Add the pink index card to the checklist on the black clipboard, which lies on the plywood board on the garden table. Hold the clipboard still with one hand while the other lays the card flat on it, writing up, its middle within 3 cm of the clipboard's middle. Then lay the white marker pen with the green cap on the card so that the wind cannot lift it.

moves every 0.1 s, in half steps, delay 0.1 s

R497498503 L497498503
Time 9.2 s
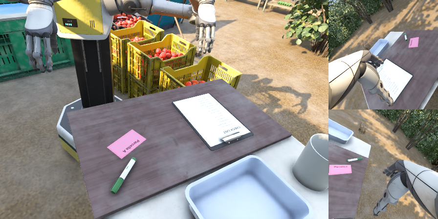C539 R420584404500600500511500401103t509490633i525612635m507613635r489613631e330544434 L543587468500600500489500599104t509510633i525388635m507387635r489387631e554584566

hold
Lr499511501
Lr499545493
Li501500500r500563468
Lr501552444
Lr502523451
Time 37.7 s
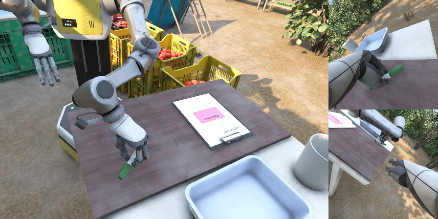C539 R397619437501600500553500415040t530604602i529655604m505666610r481656605e300550443 L488639357501600500408501539011t516463634i525436635m506436635r489454560e492595453

L577498579502510501500t500490497
L577498579502512501500t500490497
L577498579502512501500t499490497
L578498578502512501500t499490497
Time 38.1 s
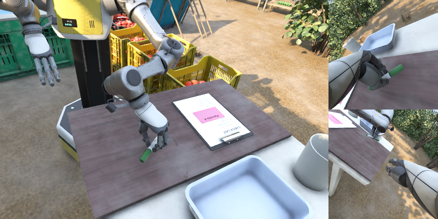C539 R398619437501600500553500415040t530604602i529655604m505666610r481656605e300550443 L504639373500600499411501546011t516463634i525436635m506436635r489454560e516599468

L578498578503512500500t499490497e580494579
L575498578503510500500t499490497e574488582
L575498578500510500500t499490497e569486586
L575498578500512500500t499490497m500505499e565480590
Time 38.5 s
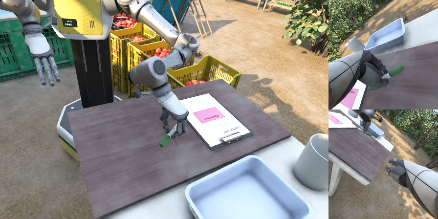C539 R398619437500600500553500415040t530604602i529655604m505666610r481656605e300550443 L518639388500600500415501553011t516463634i525436635m506436635r489454560e534599486

L575496578502512501500t499490497
L575496578502510501500t499490497
L577498577500510500500t499490497
L574498577500512500500t499490497
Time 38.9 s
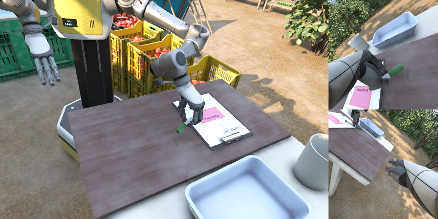C539 R398618437500600500553500415040t530604602i529655604m505666610r481656605e300550443 L535639404500600500420500560011t516463634i525436635m507436635r489454560e547593507

L574496577500512500500t499490497
L574496577500510500500t499490497e528440587
L568504572500508500500t499490497e520438575
L560514562501508498500t499490497m500505498
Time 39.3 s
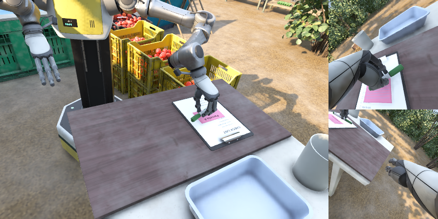C539 R398619437500600500553500415040t530604602i529655604m505666610r481656605e300550443 L553639422500600499426500567011t516463634i525436635m507436635r489454560e555582528

L545524546t499490497
L528534529500502500500t498490497
L513536516t498490497
L503530508t498490497
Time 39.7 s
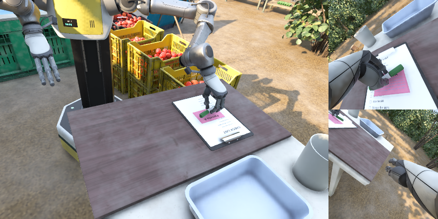C539 R398618437500600500553500415040t530604602i529655604m505666610r481656605e300550443 L563644432500600500428500570011t516463634i525436635m507436635r489454560e557575538

L499516504t498490497
L499504502500500500500t498490497
Lt498490497
Lt498490497
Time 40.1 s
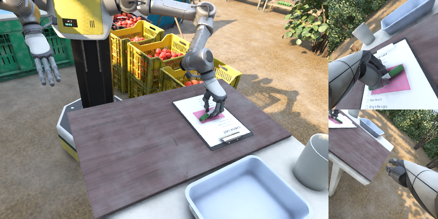C539 R398619437500600500553500415040t530604602i529655604m505666610r481656605e300550443 L564649433500600500429500570011t516463634i525436635m507436635r489454560e557577539

Lt498490497
Lt498490497
L497498500t498490497
L496498499t498490497i500505499
L496498499t498490497
Lt498490497
Lt498490497
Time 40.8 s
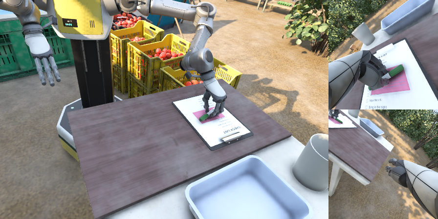C539 R398619437500600500553500415040t530604602i529655604m505666610r481656605e300550443 L564649433500600500429500570011t516463634i526436635m507436635r489454560e557578538

Lt498490497
Lt498493498i499503499m500504498
Lt499497499i500501499m500501499
L499500502t500501500i500499500m500499500
hold
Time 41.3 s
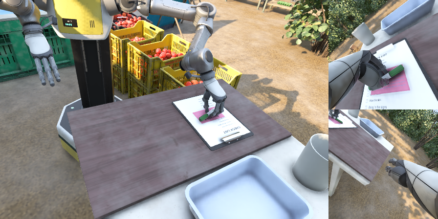C539 R398619437500600500553500415040t530604602i529655604m505666610r481656605e300550443 L564649433500600500429500570012t516464634i526435635m507435635r489454560e556578538

Li500499500m500499500
Lt500501500i500499500m500499500
Lt500503500i500497500m500497500
Lt499507500i500493500m500493500r500501503
Lt498510500i500491500m500490500r500502506
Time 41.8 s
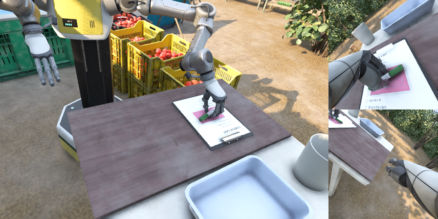C539 R398619437500600500553500415040t530604602i529655604m505666610r481656605e300550443 L564650433500600500429500570018t516467634i526433635m507433635r489454560e556578538

Lt498511500i500489500m500489500r500503507
Lt498510500i500489500m500490500r500501506
L499486502t498510500i500489500m500490500r500500505
L499474502t498511500i500490500m500489500
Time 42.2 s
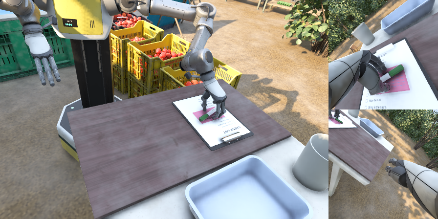C539 R398619437500600500553500415040t530604602i529655604m505666610r481656605e300550443 L564650433500600500429500570044t514480634i526419635m507419635r489456568e556578538

L495456503495500496500t498511500i500490500m500489500
L492442506492500491500i500493500
L490430515485500484500
L483424523477500478500
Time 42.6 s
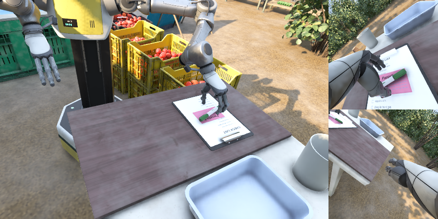C539 R398619437500600500553500415040t530604602i529655604m505666610r481656605e300550443 L563640433505600496429506570068t512491634i526407635m507407635r489456571e557573540

L475424529476500476500
L471434531477500478500
L473452525483500483500
R499500502 L480468517491500489500
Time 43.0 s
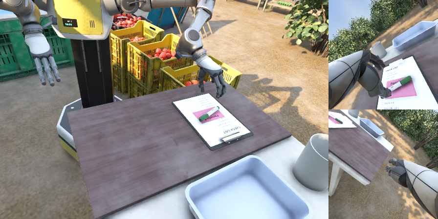C539 R398618437500600500553500415040t530604602i529655604m505666610r481656605e300550443 L559625438521595479432530567069t512492634i526407635m507407635r489456571e556559547

L492484509
L496494505498502499500
hold
L499496504500500500500
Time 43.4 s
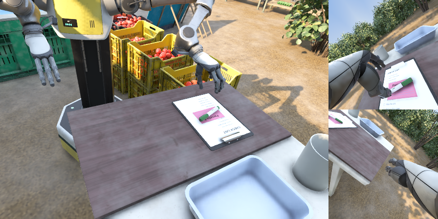C539 R398619437500600500553500415040t530604602i529655604m505666610r481656605e300550443 L557622439524594476433534566069t512492634i526407635m507407635r489456571e555555549

hold
L499498502
hold
hold
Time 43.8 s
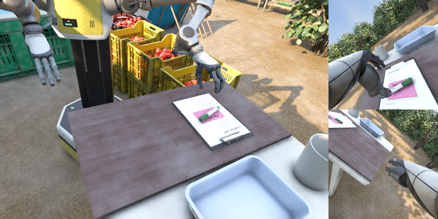C539 R398619437500600500553500415040t530604602i529655604m505666610r481656605e300550443 L557622439524594476433534566069t512492634i526407635m507407635r489456571e555554549

hold
hold
hold
hold
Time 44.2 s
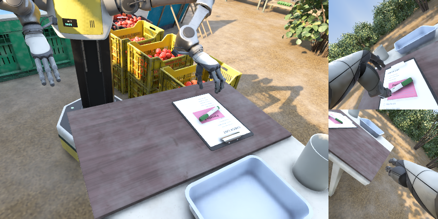C539 R398619437500600500553500415040t530604602i529655604m505666610r481656605e300550443 L557622439524594476433534566069t512492634i526407635m507407635r489456571e555555549

hold
hold
hold
hold
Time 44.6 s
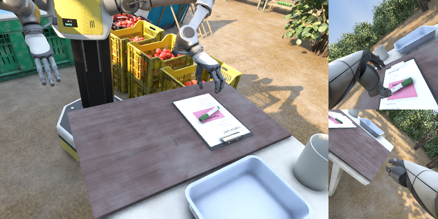C539 R398619437500600500553500415040t530604602i529655604m505666610r481656605e300550443 L557622439524594476433534566069t512492634i526407635m507407635r489456571e555555549

done
